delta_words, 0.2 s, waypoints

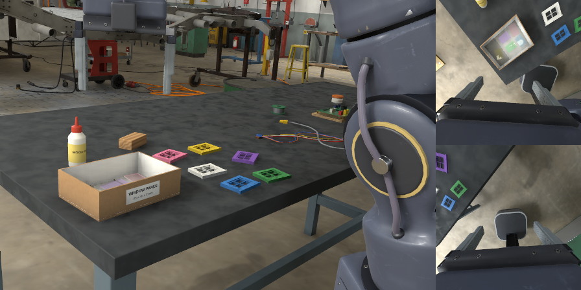R 367 90 778, 0 100 0, 100 0 6, 110. L -126 115 647, 1 100 -1, 99 -1 11, 109. Camera 328, 2 29 96, 100 -8 0

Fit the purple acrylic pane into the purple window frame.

R down 1 near 1 tipaway 0 L left 7 down 22 away 17 tipnear 1 ccw 7 tipright 1 close 39
